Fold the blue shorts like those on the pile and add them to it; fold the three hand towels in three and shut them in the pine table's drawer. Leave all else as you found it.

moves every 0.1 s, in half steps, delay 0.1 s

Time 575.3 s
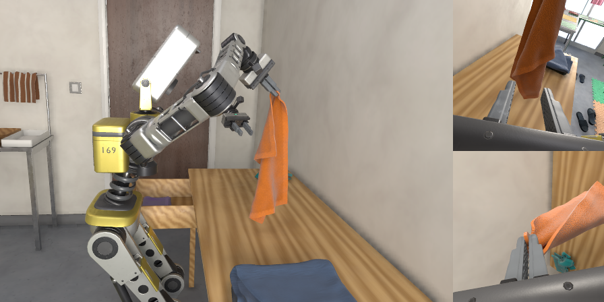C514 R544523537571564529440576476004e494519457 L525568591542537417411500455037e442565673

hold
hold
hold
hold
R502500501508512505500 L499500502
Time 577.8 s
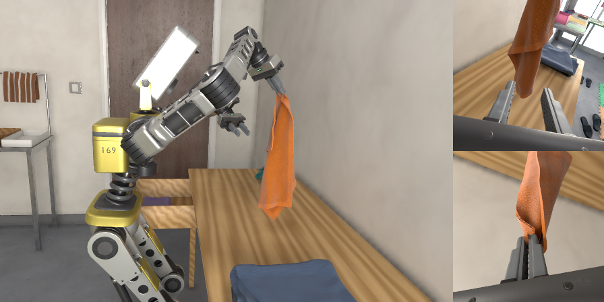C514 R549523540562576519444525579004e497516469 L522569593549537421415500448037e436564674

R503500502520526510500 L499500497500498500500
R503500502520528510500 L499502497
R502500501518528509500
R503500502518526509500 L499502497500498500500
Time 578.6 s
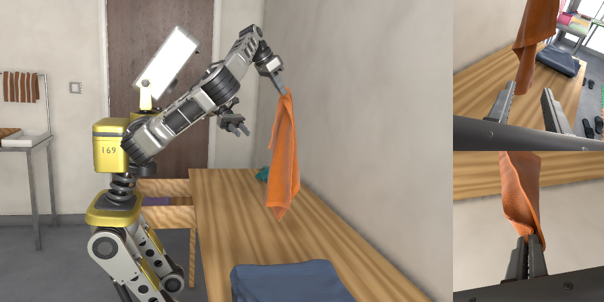C514 R551523540558580518474498596004e497514472 L523570592550537422416500446037e436564674

L500500500
hold
hold
R500500500502502501500
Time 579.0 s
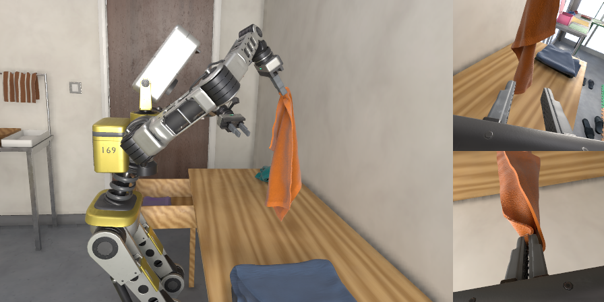C514 R551523540558579518473498596004e497514472 L523570592550537422416500446037e436564674

R502500501510512504500
R503500502516522508500 L501500498500498500500
R503500502520526510500 L499500497
R503500502520526510500 L499502497
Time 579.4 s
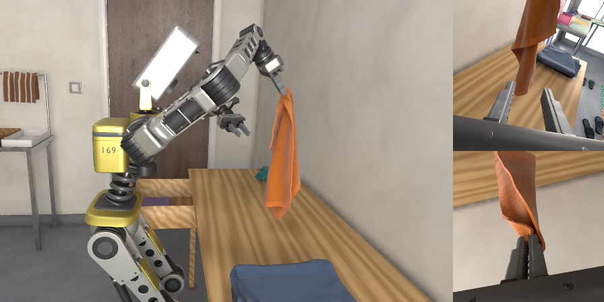C514 R551523541557580518484489598004e497514473 L523570592551537422416500445037e436564674

R503500502518526509500 L499502497500498500500
R503500502518526509500 L500500496500498500497
R503500502519528507500 L502500497
R502500501519528507500 L503500495
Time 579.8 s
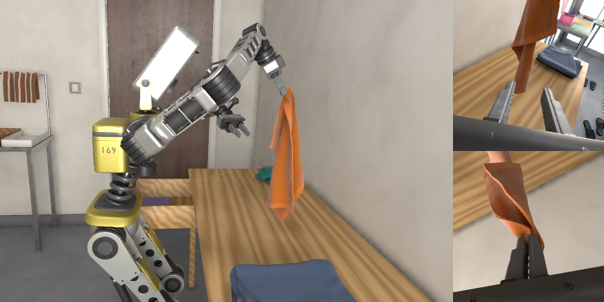C514 R552523541554582518504475597004e497514474 L523570591552537423417500444034e437564674

R500500500520528506500 L502500494500498500500
R500498500520528506500 L500500496
R501498498520528506500 L500500496500498500500
R502500501519528507500 L503502495
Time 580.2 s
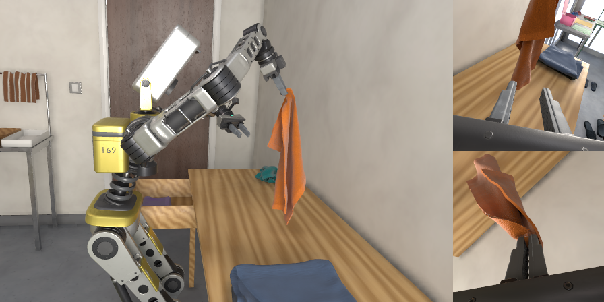C514 R552523541554582519526462589004e497514474 L523570590552537424417500444034e438564674

R502500501517530506500 L503502495
R502500501517530506500 L503500495500498500500
R500498500520528506500 L502500497
R500500500520528506500 L500500496500498500500
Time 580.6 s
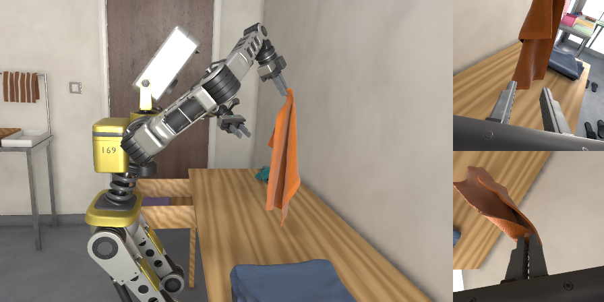C514 R552523541554582518546453576004e497514474 L524570589553537424418500443034e439564674

R501500498519528507500 L502500494
R502500501519528507500 L502500494
R502498501520528506500 L503502495500498500500
R500498500518528505500 L500502496
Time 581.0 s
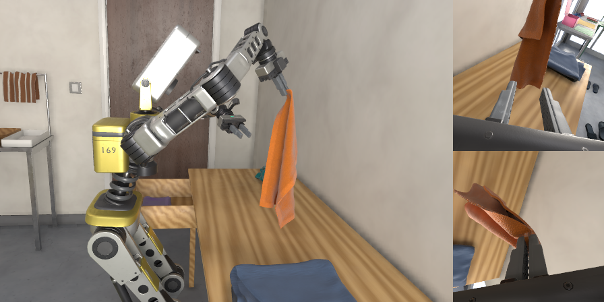C514 R553523541554582519562446557004e497514474 L524570588554537425419500442034e440564674

R501500498517530506500 L500500496
R502500501519530507500 L503500495500498500500
R502500501520528506500 L503500495
R500500500518526505500 L500500496
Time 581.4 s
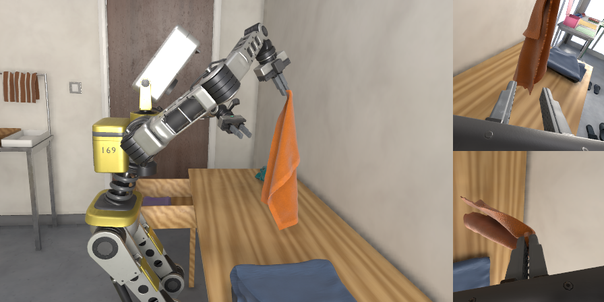C514 R553523542554582518575443534004e497514474 L525570587555537425420500441034e441565674

R501500498511516505500
R500498500503506502500
R500500500
L500500500
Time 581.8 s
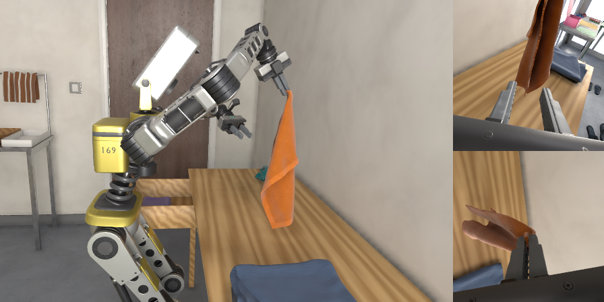C514 R553523541554582519579443523004e497514474 L525570586555537425420500441034e441565674

hold
hold
hold
hold
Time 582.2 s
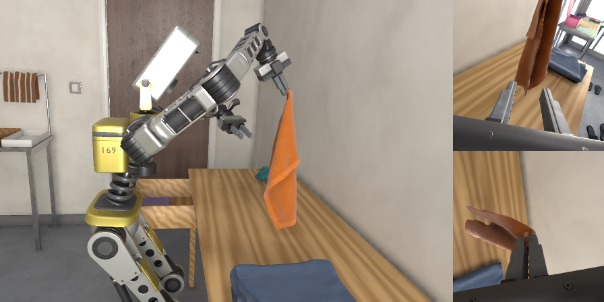C514 R553523541554582518579443523004e497514474 L525570586555537425420500441034e441565674

hold
hold
hold
hold
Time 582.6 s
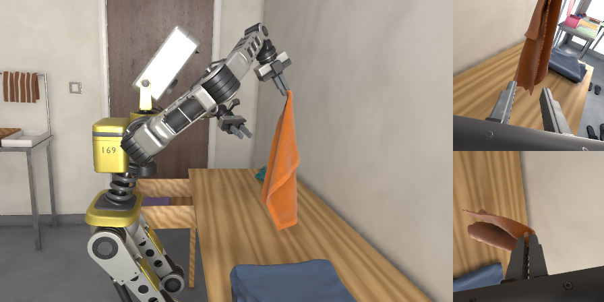C514 R553523541554582518579443523004e497514474 L525570586555537425420500441034e441565674

hold
hold
hold
hold
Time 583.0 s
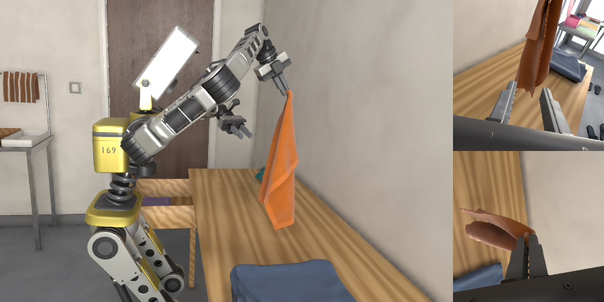C514 R553523541554582518579443523004e497514474 L525570586555537425420500441034e441565674

hold
hold
hold
hold
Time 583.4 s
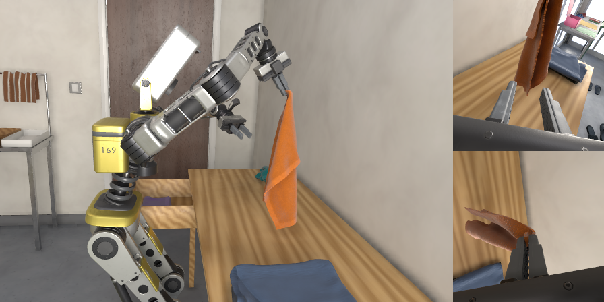C514 R553523541554582518579443523004e497514474 L525570586555537425420500441034e441565674

hold
hold
hold
hold
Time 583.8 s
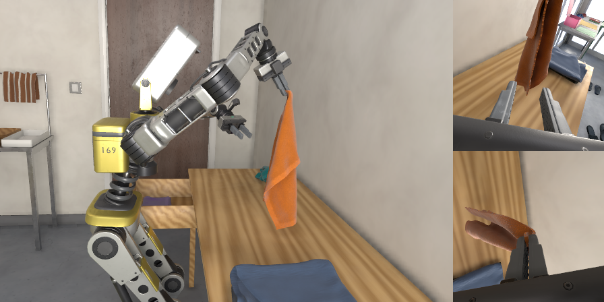C514 R553523541554582518579443523004e497514474 L525570586555537425420500441034e441565674

hold
hold
hold
hold
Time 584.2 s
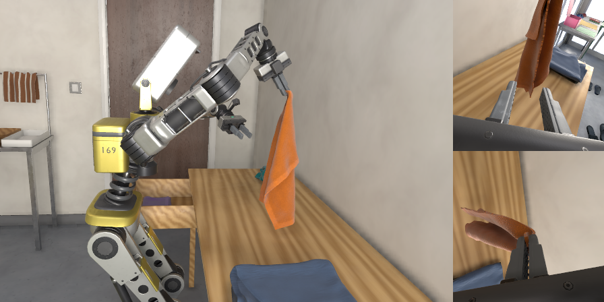C514 R553523541554582518579443523004e497514474 L525570586555537425420500441034e441565674

hold
hold
hold
hold
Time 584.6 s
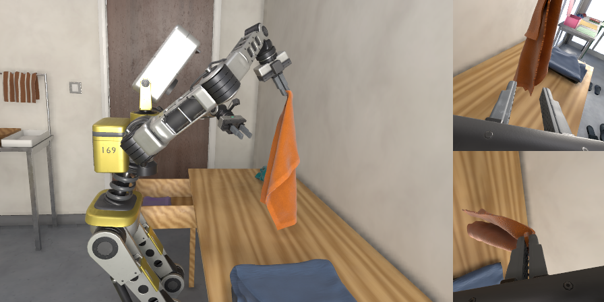C514 R553523541554582518579443523004e497514474 L525570586555537425420500441034e441565674

hold
hold
hold
hold
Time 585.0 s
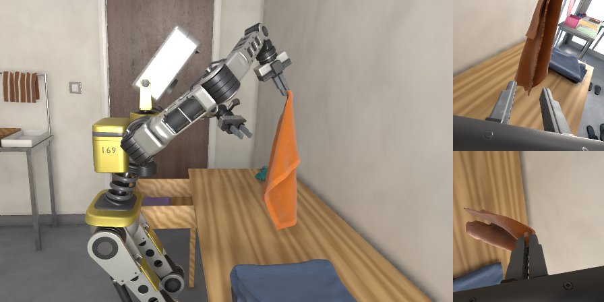C514 R553523541554582518579443523004e497514474 L525570586555537425420500441034e441565674

hold
hold
hold
hold
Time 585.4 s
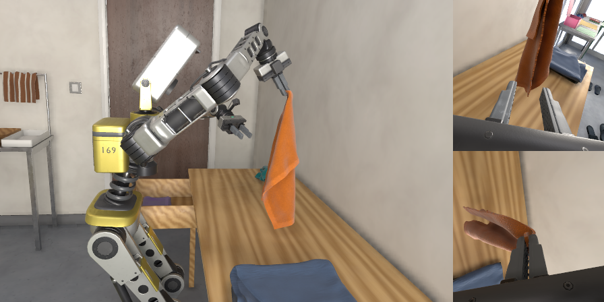C514 R553523541554582518579443523004e497514474 L525570586555537425420500441034e441565674

hold
hold
hold
hold
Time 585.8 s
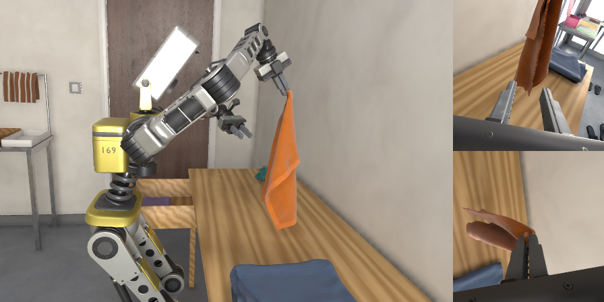C514 R553523541554582518579443523004e497514474 L525570586555537425420500441034e441565674

hold
hold
hold
hold
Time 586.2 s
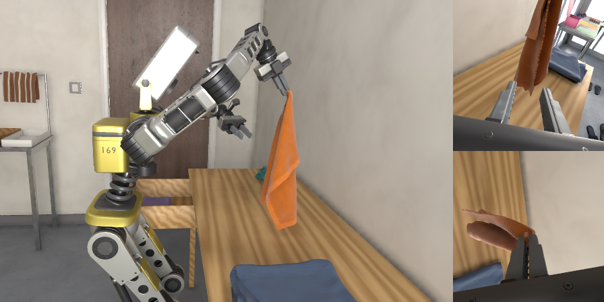C514 R553523541554582518579443523004e497514474 L525570586555537425420500441034e441565674

hold
hold
hold
hold
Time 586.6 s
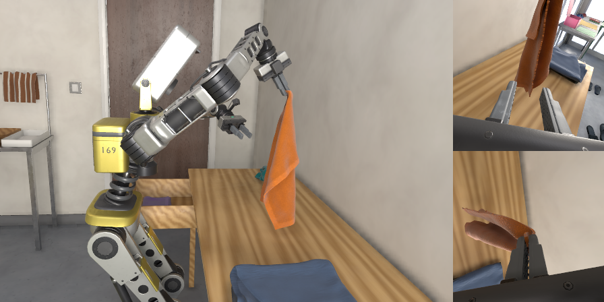C514 R553523541554582518579443523004e497514474 L525570586555537425420500441034e441565674

hold
hold
hold
hold
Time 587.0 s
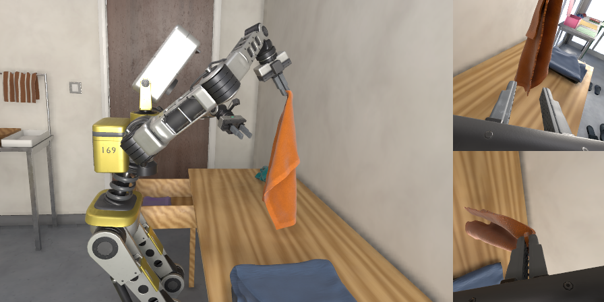C514 R553523541554582518579443523004e497514474 L525570586555537425420500441034e441565674

hold
hold
hold
hold
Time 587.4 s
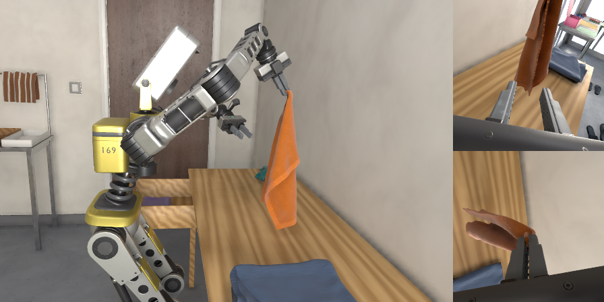C514 R553523541554582518579443523004e497514474 L525570586555537425420500441034e441565674

hold
hold
hold
L517496480497498498491
L535494460495496497500
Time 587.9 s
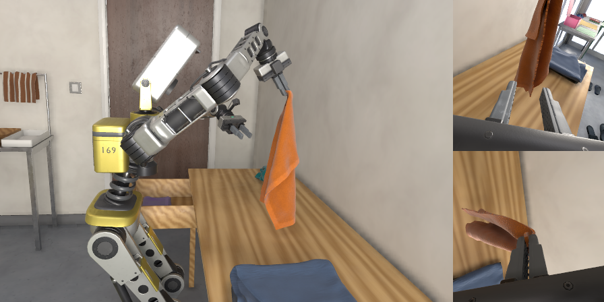C514 R553523541554582518579443523004e497514474 L526570585556536426420500440025e443565673

L540494452493498496500
L539492454494498494500
L541492455494496494500
L541492455493496496500
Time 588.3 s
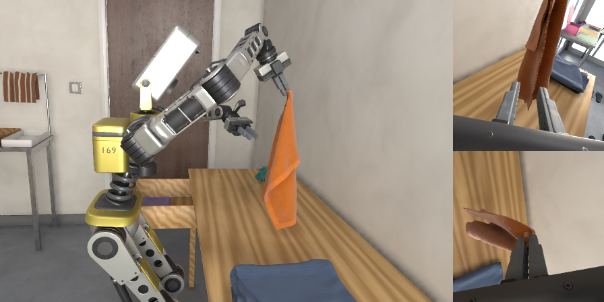C514 R553523541554582518579443523004e497514474 L534569576558532425421500439025e457568669

L539492454493498496500e556502472
L538492455493498496500
L531496463495498497500
L523502472
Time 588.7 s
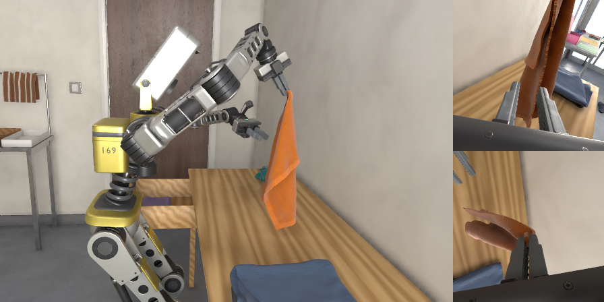C514 R553523541554582518579443523004e497514474 L542567566560526425422500437025e468569663

L518504476
L516504475
L519504474
L518502476
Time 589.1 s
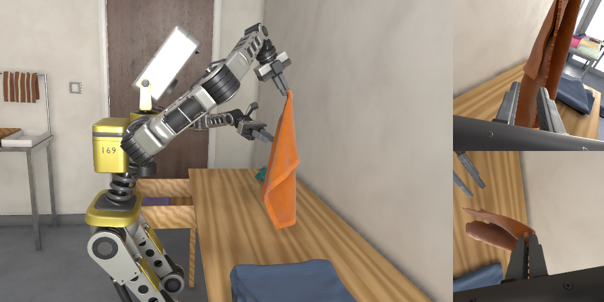C514 R553523541554582518579443523004e497514474 L546568560561526425422500437025e473571659

L511502486
hold
hold
hold
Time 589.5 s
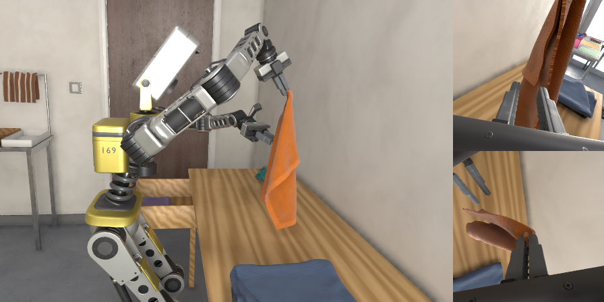C514 R553523541554582518579443523004e497514474 L548568558561526425422500437025e475571657

L505500489502498501500
L511502479502494501500
L517504473502494501500
L516506475502492501500
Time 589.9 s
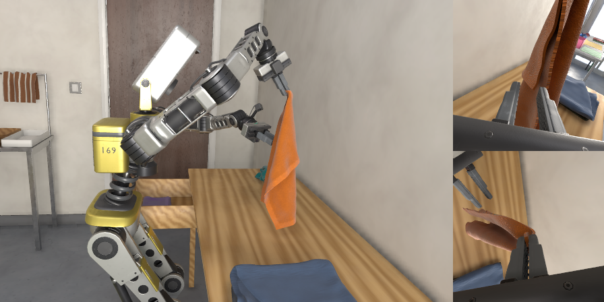C514 R553523541554582518579443523004e497514474 L551569553563527427424500434025e479572654

L513506480503490502500
L511506486503486502500
L511506490502484501500
L511504490502484501500
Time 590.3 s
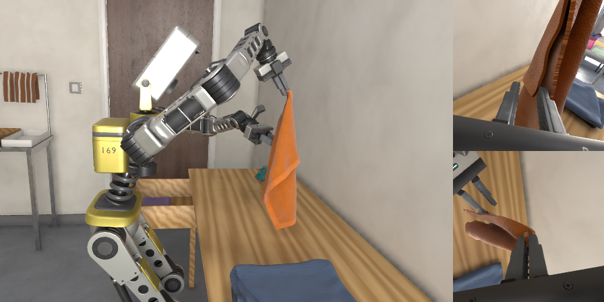C514 R553523541554582518579443523004e497514474 L553570551569529434431500428025e483575648

L514504490502484501500
L516504489502484501500
L517504487502486501500
L516504489502488501500
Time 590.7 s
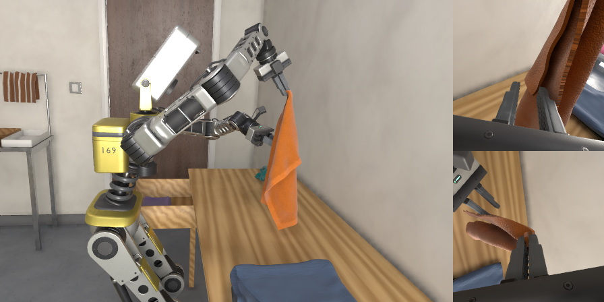C514 R553523541554582518579443523004e497514474 L557571548576531442439501421025e487577643

L510504495500492500500
hold
L500500500
hold
